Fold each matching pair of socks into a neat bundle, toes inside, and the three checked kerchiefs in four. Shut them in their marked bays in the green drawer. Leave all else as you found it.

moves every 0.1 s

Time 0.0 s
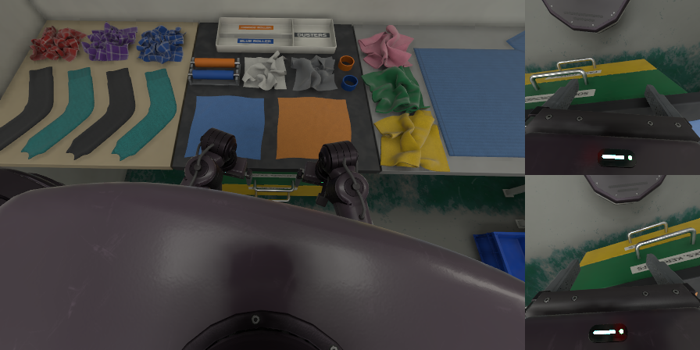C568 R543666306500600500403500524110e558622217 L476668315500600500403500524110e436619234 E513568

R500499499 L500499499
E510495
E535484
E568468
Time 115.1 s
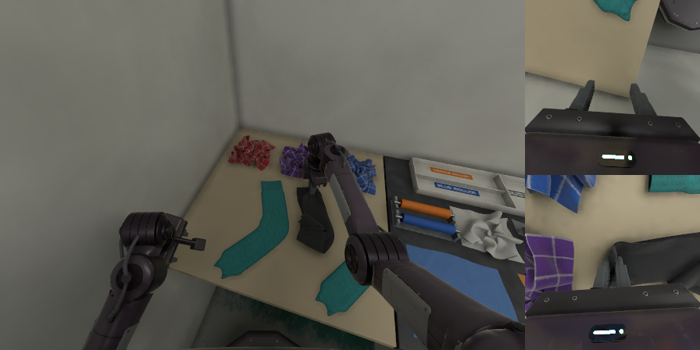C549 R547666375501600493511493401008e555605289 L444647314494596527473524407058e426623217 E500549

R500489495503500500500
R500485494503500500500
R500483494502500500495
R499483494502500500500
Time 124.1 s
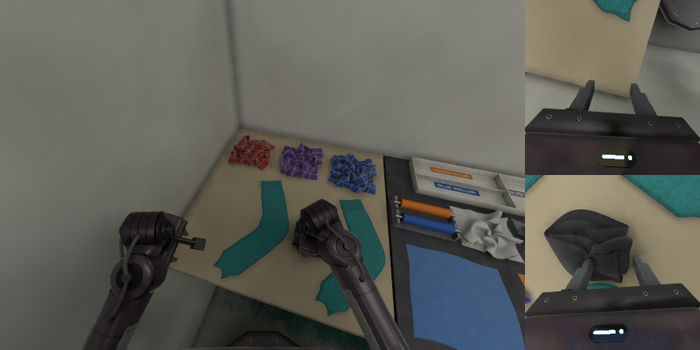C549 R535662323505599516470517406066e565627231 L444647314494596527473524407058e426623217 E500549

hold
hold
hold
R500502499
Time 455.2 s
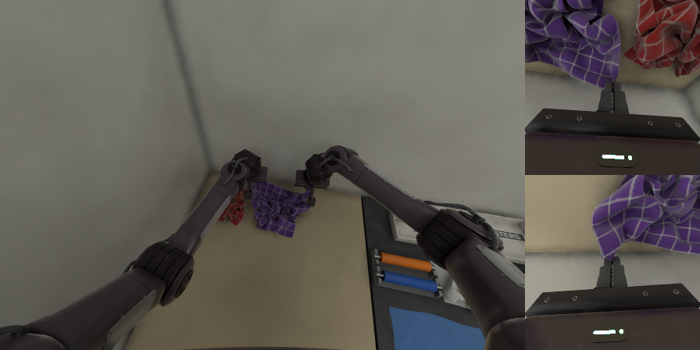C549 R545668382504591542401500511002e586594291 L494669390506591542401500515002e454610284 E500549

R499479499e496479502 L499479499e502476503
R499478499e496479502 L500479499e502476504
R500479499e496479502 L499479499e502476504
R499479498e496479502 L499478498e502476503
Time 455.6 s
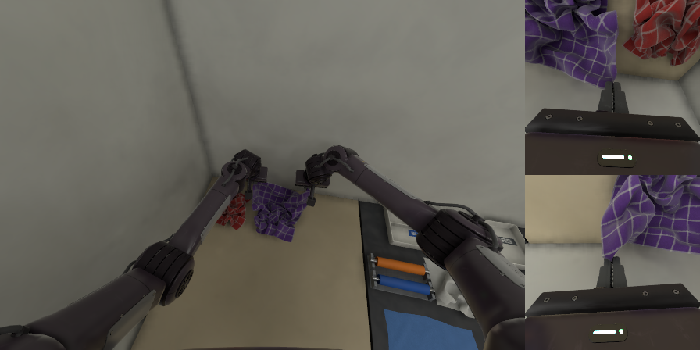C549 R545669382504591542401500511002e586594291 L493669390506591542401500515002e454610284 E500549

R499478498e496479502 L499478498e502476503
R499479499e496479502 L499480498e502476504
R499485499e495480502 L499485499e502475505
R499492499e495487502 L499491499e502482505
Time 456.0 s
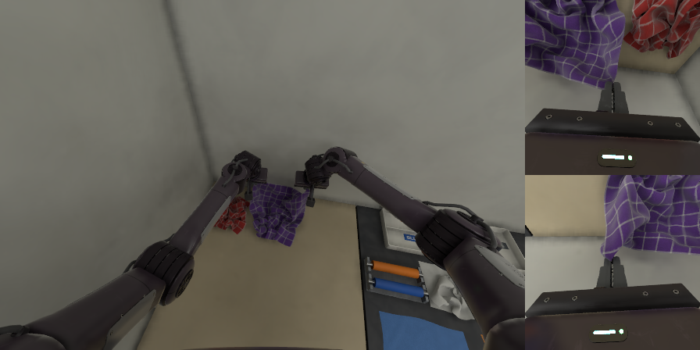C549 R544670383504591542401500511002e586594291 L494671390506591542401500515002e454610284 E500549

hold
hold
hold
hold
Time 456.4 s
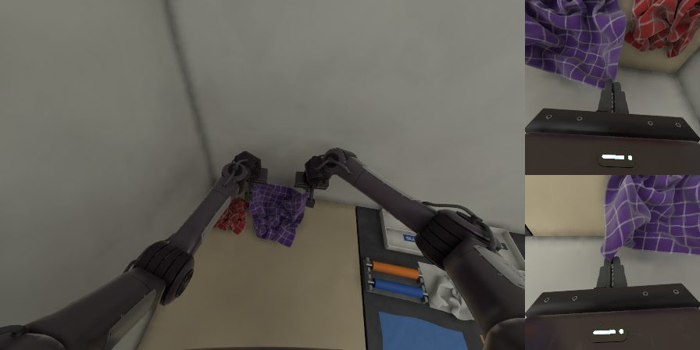C549 R544670382504591542401500511002e586593291 L494671390506591542401500515002e454609284 E500549

hold
hold
hold
hold
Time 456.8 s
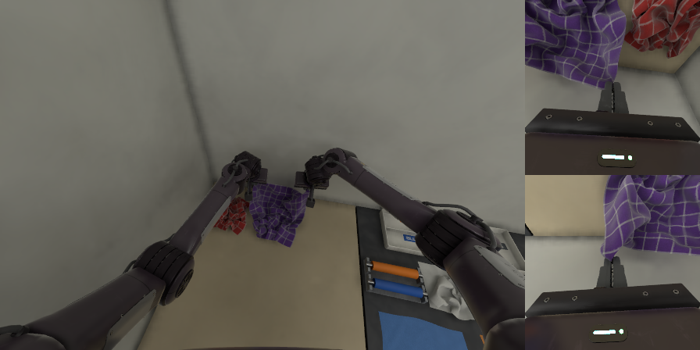C549 R544670382504591542401500511002e586593291 L494671390506591542401500515002e454609284 E500549

hold
hold
R504488488504503500500 L499488495503502501500
R510477478507505501500 L498477490507504502500
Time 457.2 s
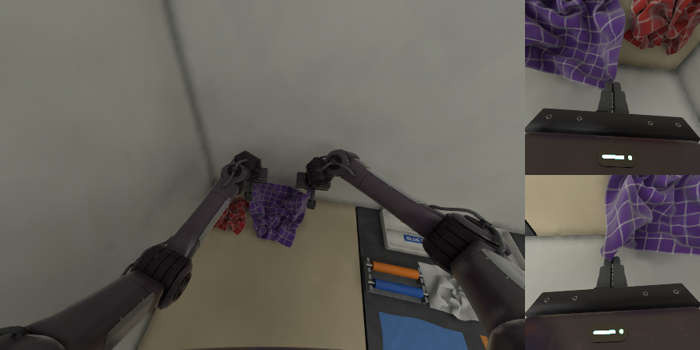C549 R546667379506589545401499514002e589593288 L494668388506589544401498517002e453610282 E500549

R512473474508505502500 L498473487508504502500
R512473475508506502500 L499473487507504502500
R511475476508506502500 L498473489507505503500
R511475478508506502500 L498474490507505503500
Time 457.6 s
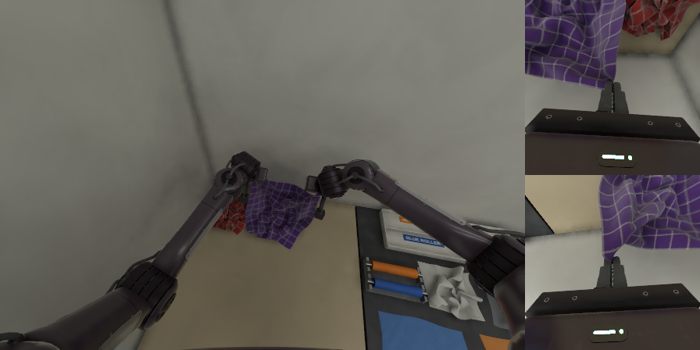C549 R551656369507583555403494522002e602593279 L493656384506584554403492523002e445616276 E500549

R511475478508505502500 L498474491507505502500
R510474477508505501500e522489482 L498475490507505502500
R505473477508506501500 L497473489506505502500
R500473479508506500500 L496473490504504501500
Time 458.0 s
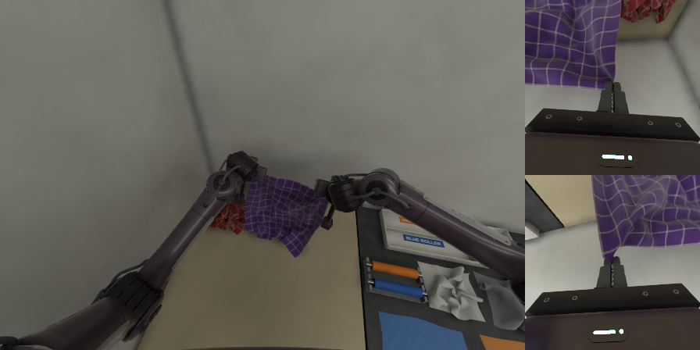C549 R555644360510576565405488529002e612589270 L493645380508579561405487529002e439618272 E500549

R498474480508505500500 L495473492504504500500
R497473481508505500500 L496474492504505500500
R498473480507505500500 L496473492503505500500
R498473480507506500500 L496473491503504500500
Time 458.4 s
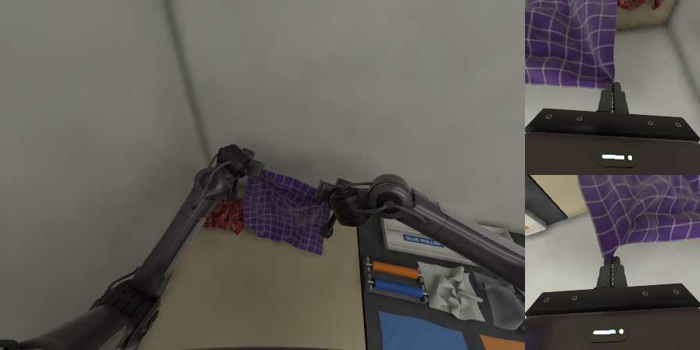C549 R554633351515568572407485534002e616588265 L491633377513575564408485535002e438620269 E500549

R498473480508506500500 L497473491503504500500
R496473480508505500500 L496473491504505500500
R496473480507505500500 L496473491504505500500
R498473479507506500500 L496473491503504500500
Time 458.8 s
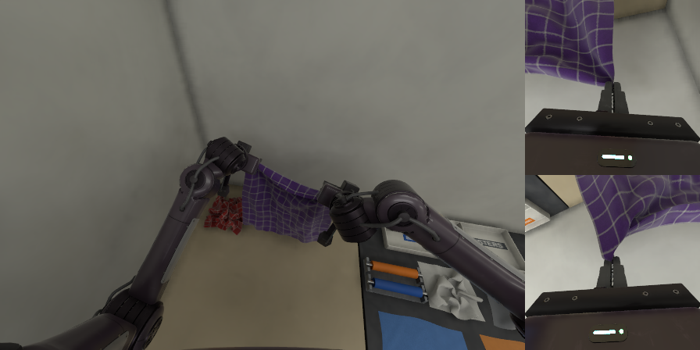C549 R553621343520560578410480539002e612598259 L490621373517572568410483541002e440621266 E500549

R499473479508506500500 L496473492503504500500
R499474481508506500500 L497475492503504501500
R499484488 L498485495502503501500
L499495498
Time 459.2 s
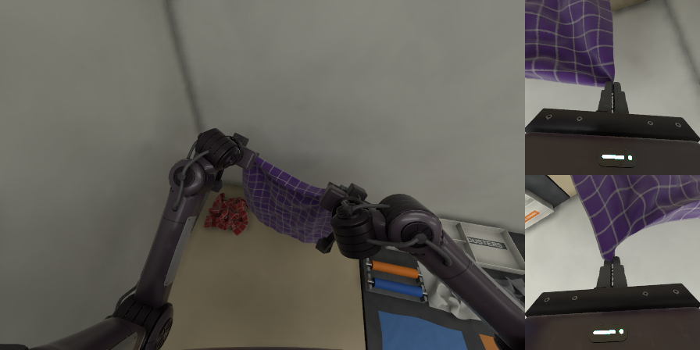C549 R553613337525553581413476543002e607606252 L489613371520570569412481545002e445622265 E500549

hold
hold
hold
hold
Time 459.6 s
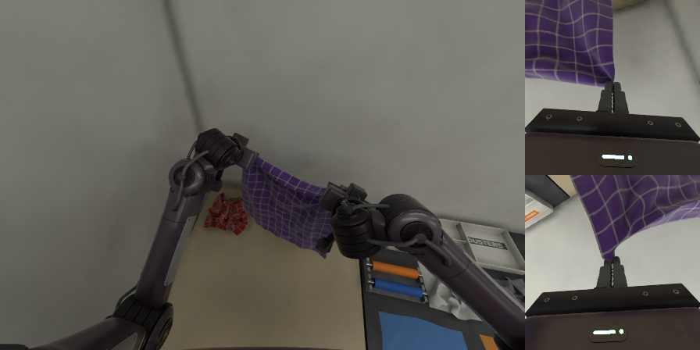C549 R553613337526553581413476543002e607606252 L489613371520570569412481544002e445622265 E500549

L498498497
R498499498 L498498497
hold
hold
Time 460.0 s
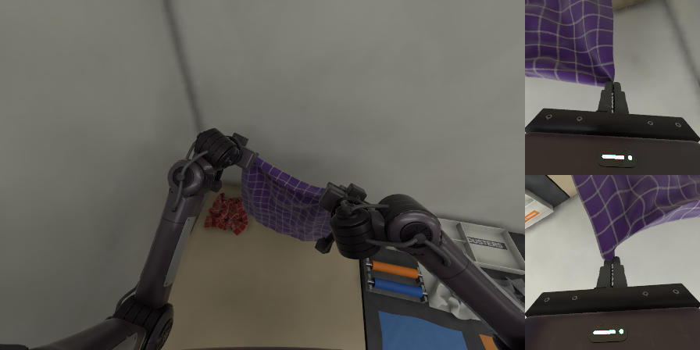C549 R553613337526553581413476543002e607606252 L489613371520570569412481544002e445622265 E500549

hold
hold
hold
B499500499
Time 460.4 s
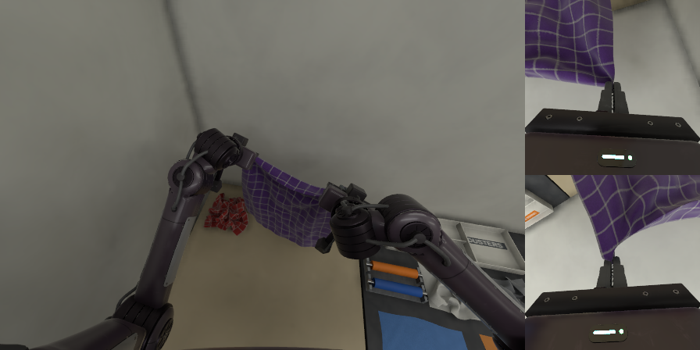C549 R553613337526553581413476543002e606606252 L489613371520570569412481544002e445622265 E500549

B494500492
B485500479
B474500465
R501497493501500500500 L501497493 B464500452
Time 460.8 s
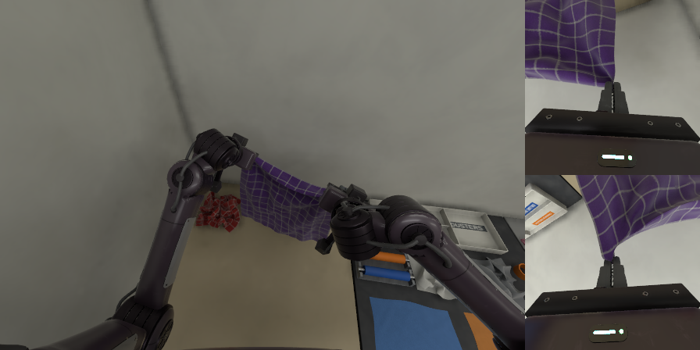C549 R553613336526553581413476543002e606606253 L489613370520570569412481545002e445622262 E500549

L501497493501500500500 B457501441
B451502433
B448502429
R497499501 B448502429
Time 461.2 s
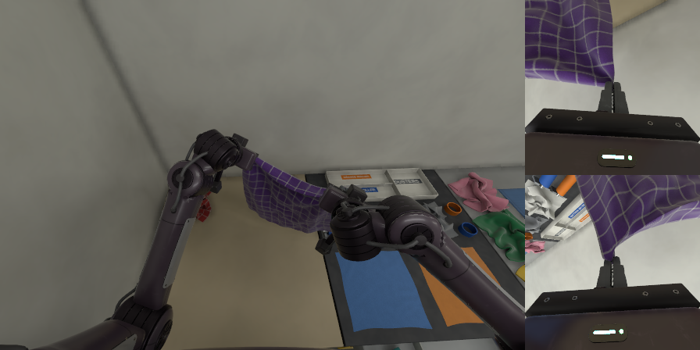C549 R553613337525553581413476543002e605606258 L488613371520569569412481544002e442622266 E500549

B450502431
B454502437
B461501446
B469501456
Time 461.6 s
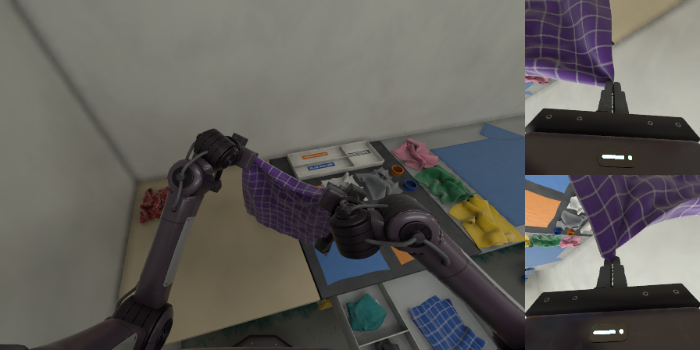C549 R553613338525552581413476543002e605606257 L488613372520569569412481544002e443622267 E500549

B478500469
B489500485
hold
hold
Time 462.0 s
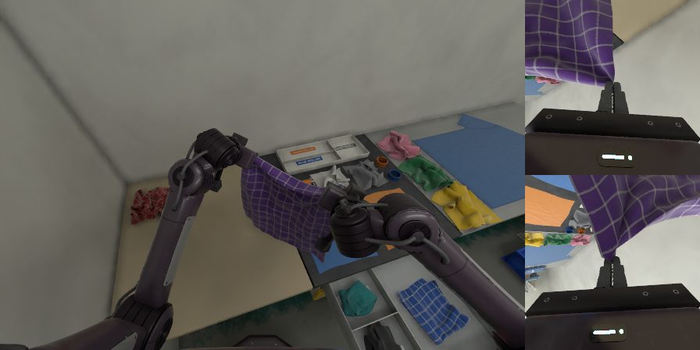C549 R553613338526553581413476543002e606606254 L489613372520569569412481544002e444622266 E500549

hold
hold
hold
hold
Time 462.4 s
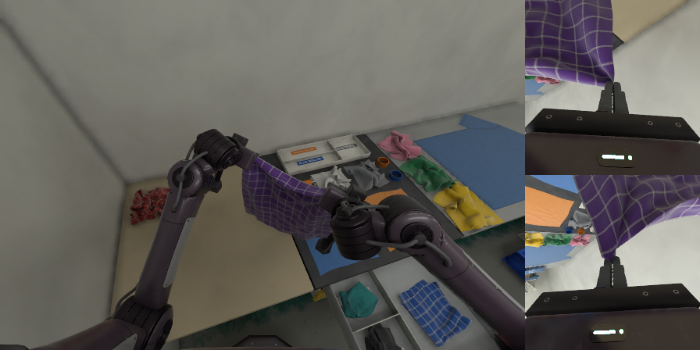C549 R553613337526553581413476543002e607606252 L489613371520569569412481544002e445622264 E500549

hold
hold
hold
hold
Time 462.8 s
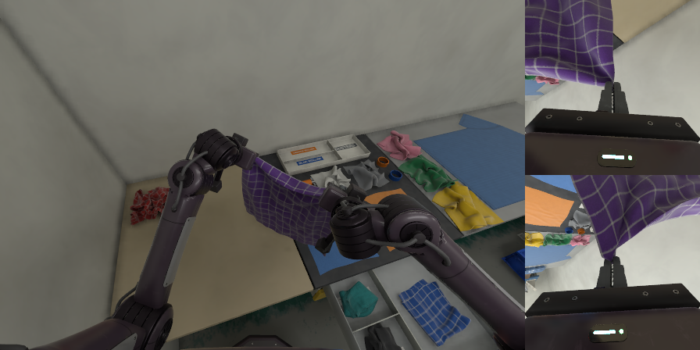C549 R553613337526553581413476543002e607606252 L489613371520569569412481544002e445622264 E500549

hold
hold
hold
hold
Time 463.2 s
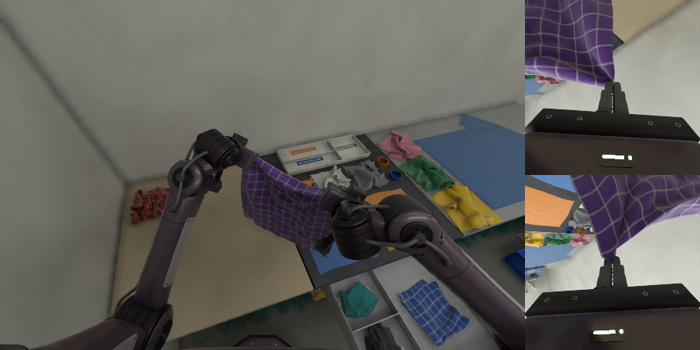C549 R553613337526553581413476543002e607606252 L489613371520569569412481544002e445622265 E500549

hold
hold
hold
hold
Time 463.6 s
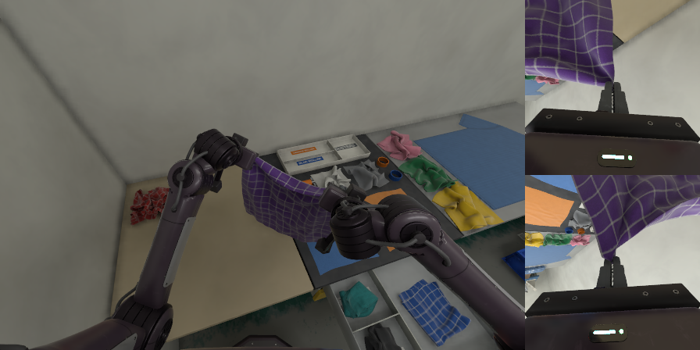C549 R553613337526553581413476543002e607606252 L489613371520569569412481544002e445622264 E500549

hold
hold
hold
hold
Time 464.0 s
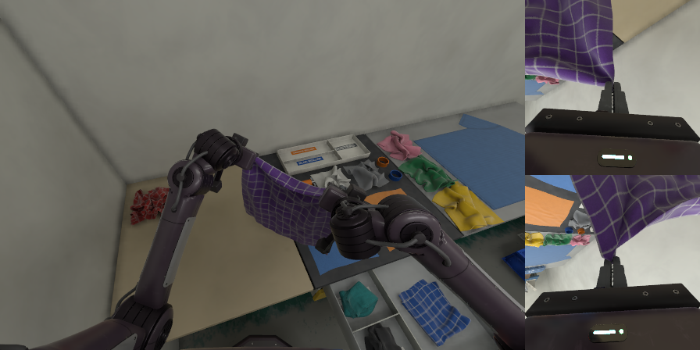C549 R553613337526553581413476543002e607606252 L489613371520569569412481544002e445622264 E500549

hold
hold
hold
hold
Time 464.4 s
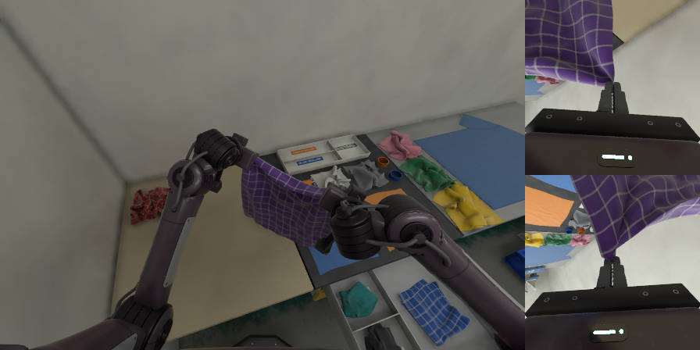C549 R553613337526553581413476543002e607606252 L489613371520569569412481544002e445622264 E500549

hold
hold
hold
hold
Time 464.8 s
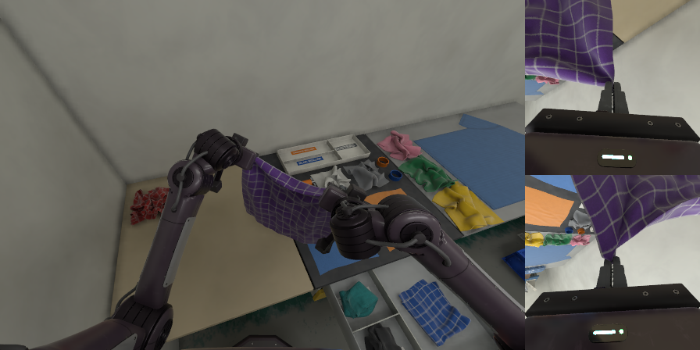C549 R553613337526553581413476543002e607606252 L489613371520569569412481544002e445622264 E500549

hold
R497499499 L497500499
R488501501499499500500 L489501504501500500500
R479503504497498499500 L479503510501499500500
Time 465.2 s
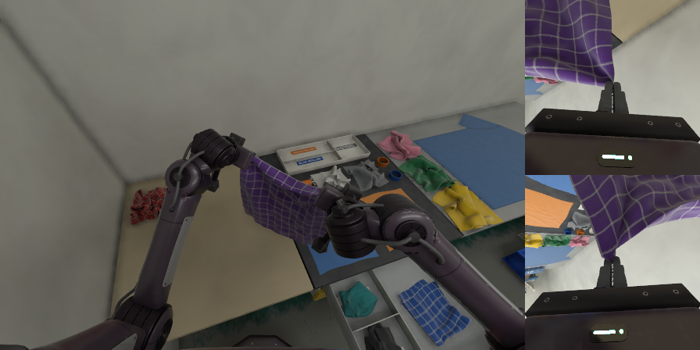C549 R550614338525554581413477542002e605607253 L486614373520569570412481544002e444622264 E500549

R474503507496498499500 L474505513501499500500
R472504507496498499500 L474504513502499500500
R473503506497498499500 L475504512502499501500
R474503505497498500500 L475503512502498501500
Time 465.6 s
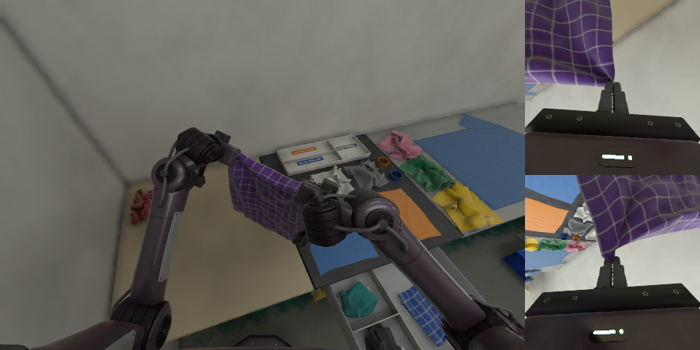C549 R539616341523558578411481541002e594614258 L475616379518568571412479542002e444622264 E500549

R475504505497498500500 L475503512502498500500
R475504505497498499500e474507514 L475503513502499500500
R475503506496498499500e473506513 L476504513502499500500
R474504506496498500500e475503513 L475504513502499501500
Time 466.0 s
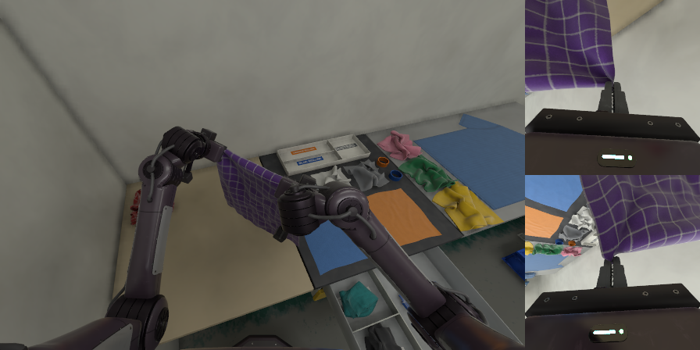C549 R528618344522562575410484540002e582617264 L464618385517566574411478540002e443622266 E500549

R474504506497498500500 L475503512502499501500
R475504505497498499500 L476503512502498500500
R476504505496498499500 L476503512502498500500
R478503505496498499500 L477503511502499501500
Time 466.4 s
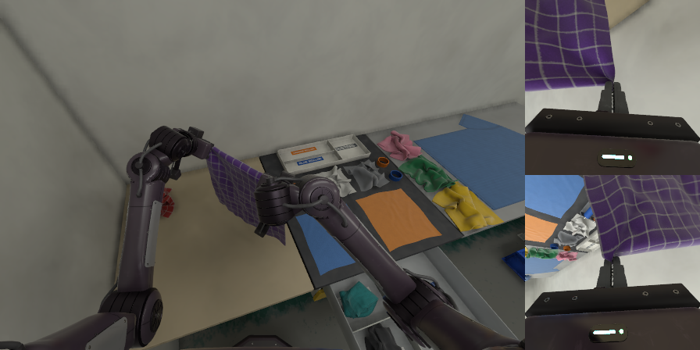C549 R517620347520566572408487538002e573617270 L454620391515564576410476537002e440620268 E500549

R486501502 L486502506
R496500500500499500500 L495500501
hold
hold
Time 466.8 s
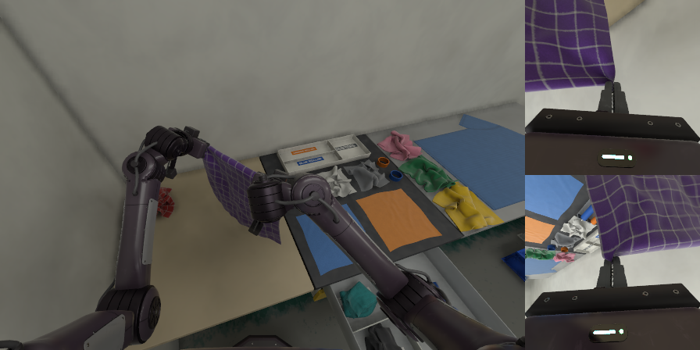C549 R514620348519567572408487537002e570617272 L452621392514563576410476537002e439620269 E500549

hold
hold
hold
R498507495499500500500 L497507496499499499500
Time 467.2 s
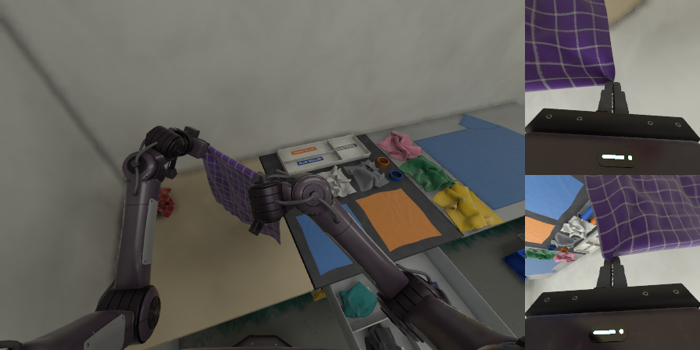C549 R514621348519567572408487537002e570617271 L451621392514564576410476537002e439620269 E500549

R496515491498500501500 L495514492498499497500
R495518489498500501500 L495517490497499497500
R496518489497500500500 L494517490497499497500
R494518488497500500500 L492518488497500499500
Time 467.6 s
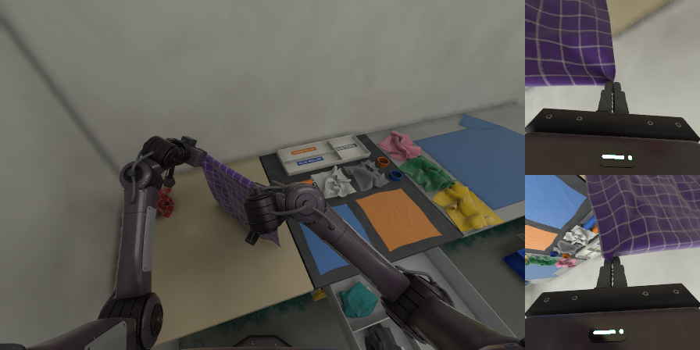C549 R511629344519570569408488537002e572617271 L449629388517566573409482537002e440622265 E500549

R491518485497500501500e496503497 L491518486497500500500
R491518484497500501500 L490518485
R491519484497500501500 L490518485497499500500
R491519484497500500500 L489518484497500501500
